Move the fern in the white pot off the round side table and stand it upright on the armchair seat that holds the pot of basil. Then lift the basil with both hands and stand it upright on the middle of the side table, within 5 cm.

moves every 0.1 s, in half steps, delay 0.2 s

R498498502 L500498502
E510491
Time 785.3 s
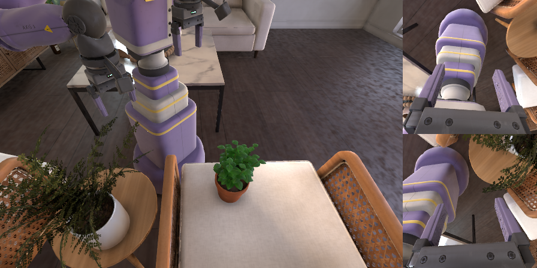C547 R454572340500600500433500425068e399529350 L495553379500600500433500425068e542511407

E536471
L498500504 E568444
E594423
E601417
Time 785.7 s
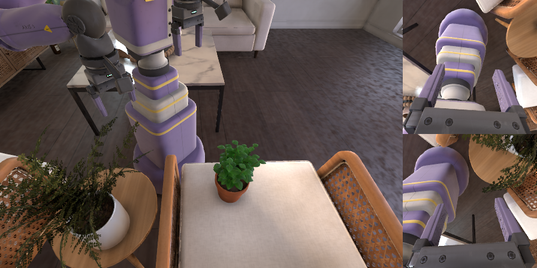C547 R454572340500600500433500425068e399529350 L495553379500600500433500425068e542511407

E587429
E556455
hold
hold
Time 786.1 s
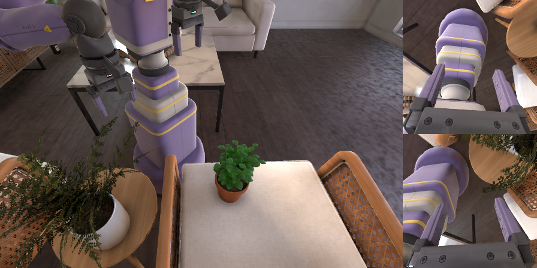C547 R454572340500600500433500425068e399529350 L495553379500600500433500425068e542511407

hold
hold
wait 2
R493506505498502504500 L507502503498500499500
R487514509498504508500 L517506506496502498500
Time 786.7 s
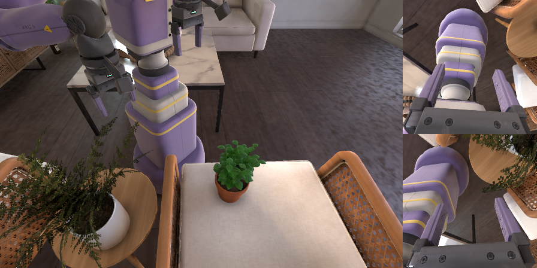C547 R454572340500600500433500425068e399529350 L495553379500600500433500425068e542511407

R475526515499508515500 L525510508492502498500
R465538518499512521500e500494496 L531512510492504498500
R453548524496514527500e499490493 L539516512491504496500
R445554527492516530500e501504503 L544520514489504495500
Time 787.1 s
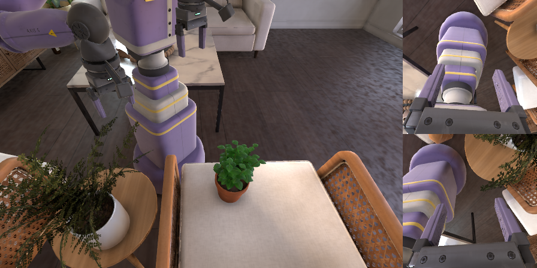C547 R450577342491600500430494429068e398529350 L499555380501600496432498426068e546512413

R444552529484516528500 L548522516488504497500
R446548530477514525500 L551522518488506497500
R452540526472512517500 L550522520487506494500
R457530521467510513500 L548522521487506494500
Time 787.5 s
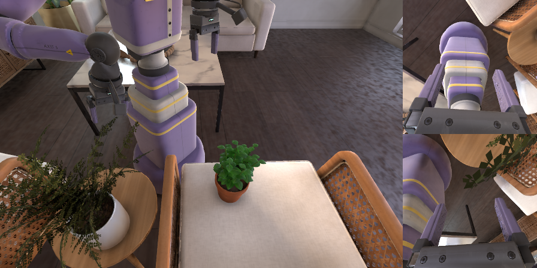C547 R440587347473596495426476437068e398530352 L508559382503599490430495429068e550513422

R465520517465506508500 L548522521487506494500
R473512514464504501500 L547524522487506494500
R480504510464502496500e486506538 L547524522487504496500
R483498507463500493500 L546524524487504496500
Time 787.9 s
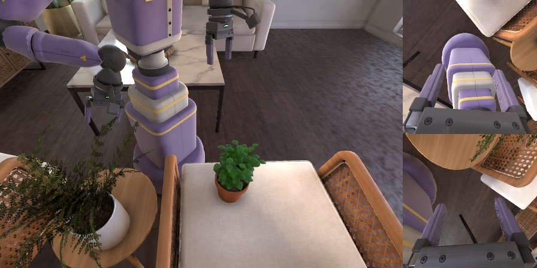C547 R430595351462589476425455451068e396533360 L519564386506598480426490433068e553514437

R484494506464500492500 L545522526487506494500
R487490505465500490500 L544522528487506494500
R488488501463500489500 L542524527487506494500
R489486499464498487500 L542524529487506496500
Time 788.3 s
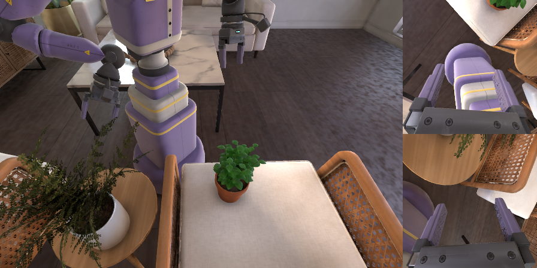C547 R426595353466580450422446467068e392533368 L530570392508595469423486438068e552515457

R491484500467498486500 L541524531487506496500
R492480498468498484500 L541524531486504493500
R491478496466498484500 L538524532486504493500
R488478497466498484500 L535524533487506496500
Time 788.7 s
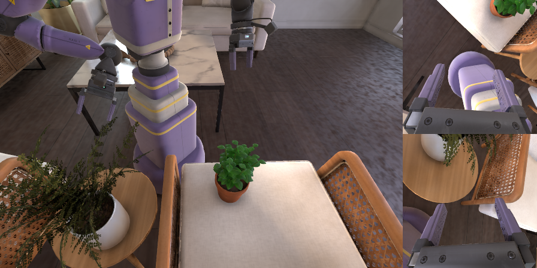C547 R424592353473569432418447479068e390532372 L539575397509591460420483443068e549513467

R488476497467500482500e497494507 L535524534487506496500
R487474494469500481500 L534522536487506494500
R486474491469498481500 L533522538487506494500
R484472492469498481500 L531522537487506496500
